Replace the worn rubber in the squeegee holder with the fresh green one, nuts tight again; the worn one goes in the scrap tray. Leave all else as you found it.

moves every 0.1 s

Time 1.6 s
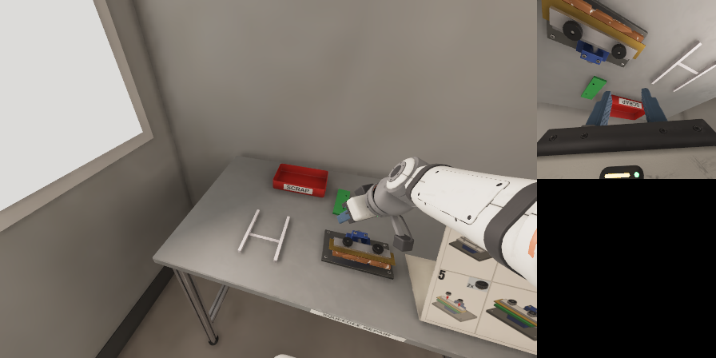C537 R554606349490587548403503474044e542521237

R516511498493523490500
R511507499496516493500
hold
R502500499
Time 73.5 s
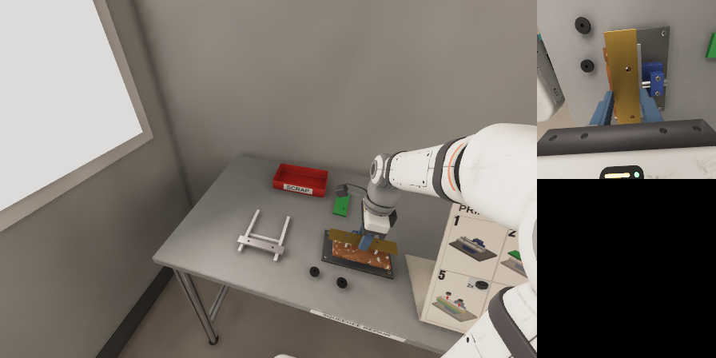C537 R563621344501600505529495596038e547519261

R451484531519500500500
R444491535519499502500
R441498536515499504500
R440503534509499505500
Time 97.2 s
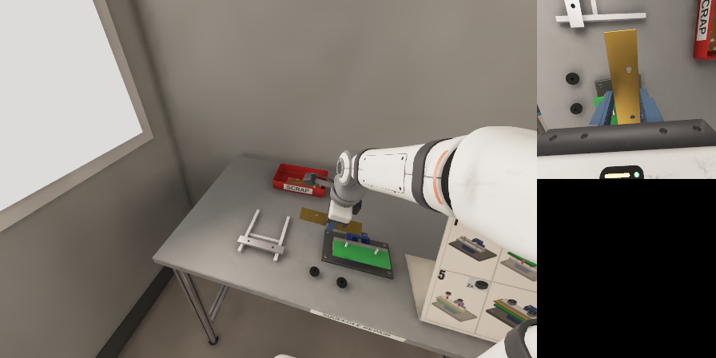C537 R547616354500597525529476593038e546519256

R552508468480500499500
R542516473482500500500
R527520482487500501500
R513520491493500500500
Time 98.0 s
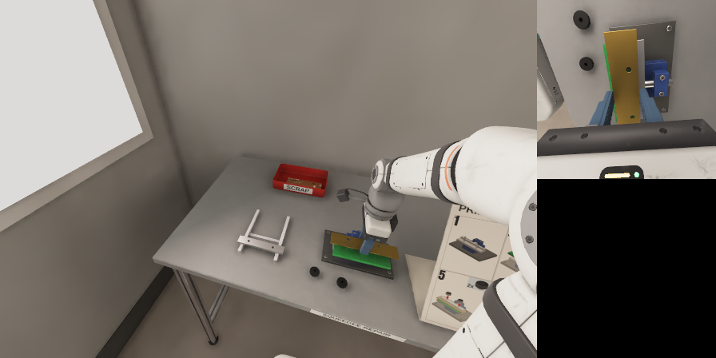C537 R566626342500600500529500596038e548520264

hold
R500500500
R500503500
R500505500
R500505500
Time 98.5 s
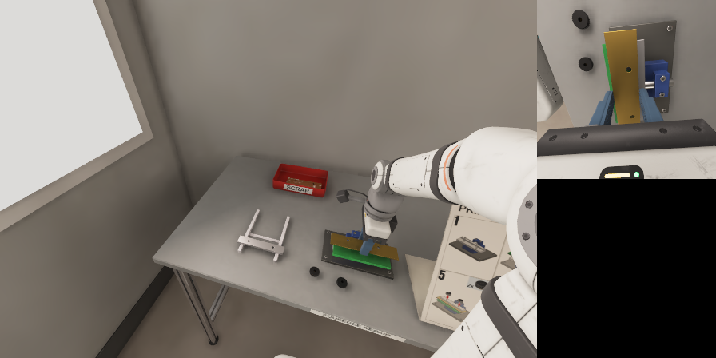C537 R566627342500600500529500596038e548520265

R500505500
R500505499
R500505500
R500505500
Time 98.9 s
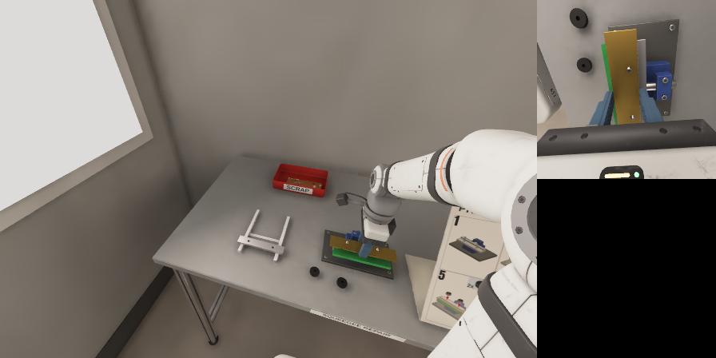C537 R566629342500600500529500596038e548520266

R500505500
R500505500
R500505500
R500505500
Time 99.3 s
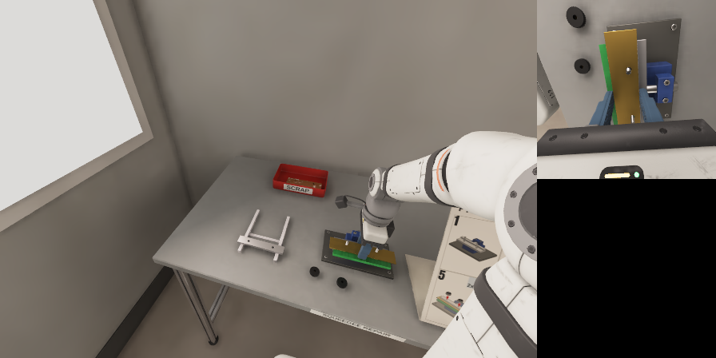C537 R566631342500600500529500596038e549520268

R500504499500500500510
R500502499500500500508
hold
hold
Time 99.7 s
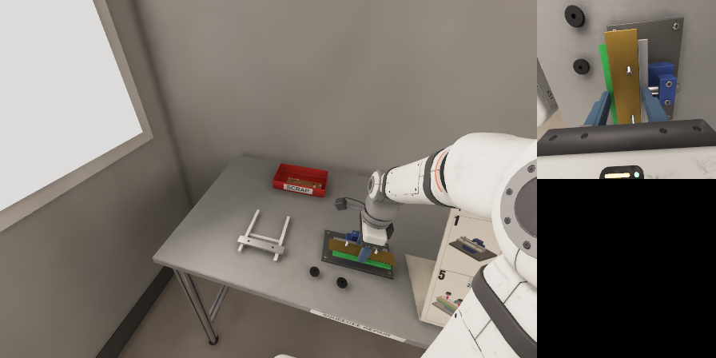C537 R566633342500600500529500596048e549520268

hold
hold
hold
hold
hold
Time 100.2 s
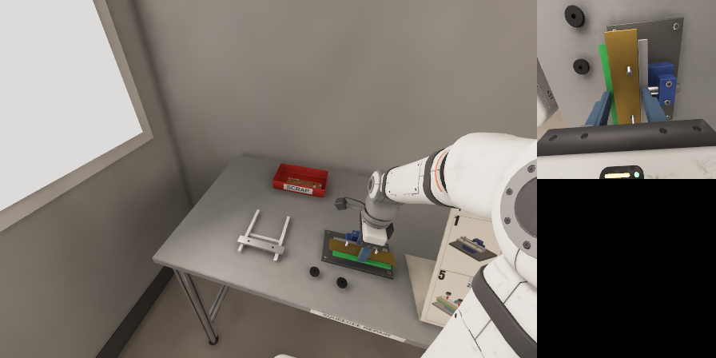C537 R566633342500600500529500596046e549520268

R500491500
R499481501501500500497
R492469502503500500500
R481465504507500499500
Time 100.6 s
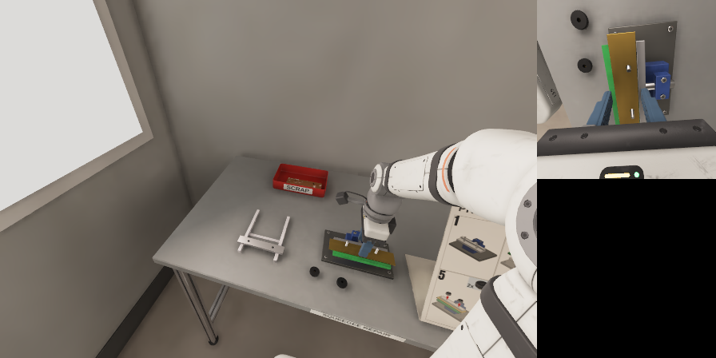C537 R565626342500600502529498596043e548519264

R463473507514500499500
R447487509520500500500
R438496511521500503500
R435500511519499505500
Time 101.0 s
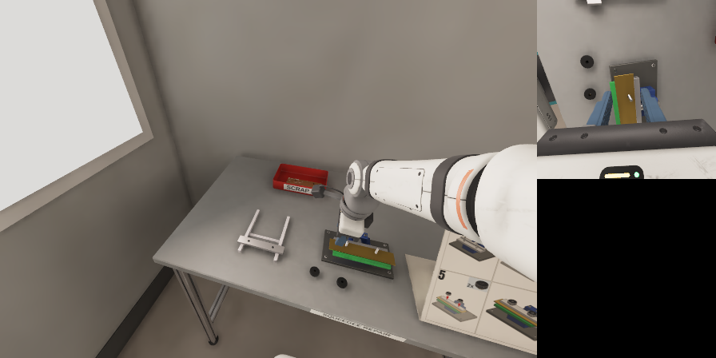C537 R546618346500597525529476593043e546519249

R434504510515499508500
R434508508512499510500
R435512508508499510500
R437515507504498509500
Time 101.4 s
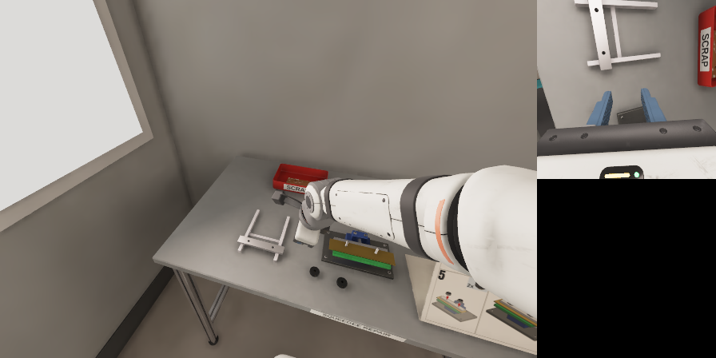C537 R519621349489590542531463588043e547519249

R443515506501498508500
R451515504500499507500
R464511502499499505500
R476508501499499504500
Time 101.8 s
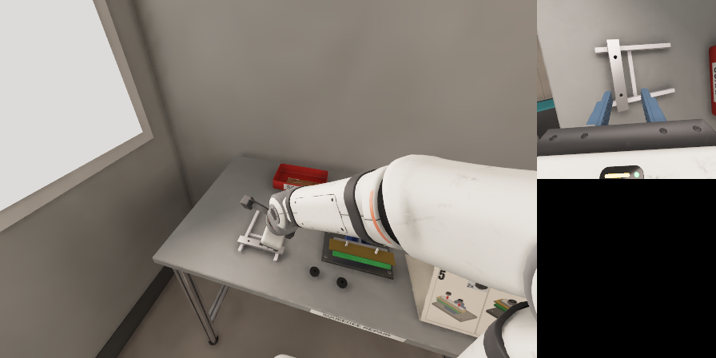C537 R499626350481589542533465588043e543519259

R488504501
hold
hold
hold
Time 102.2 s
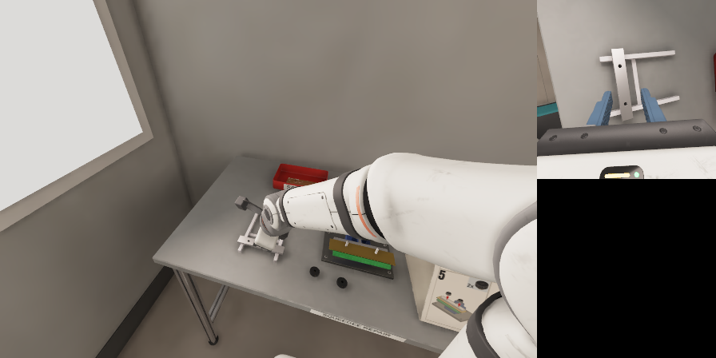C537 R496627351479588541533467588043e542519261

R499507503493500496500
R498514505485500492500
R496521508478500489500
R496522508476500488500
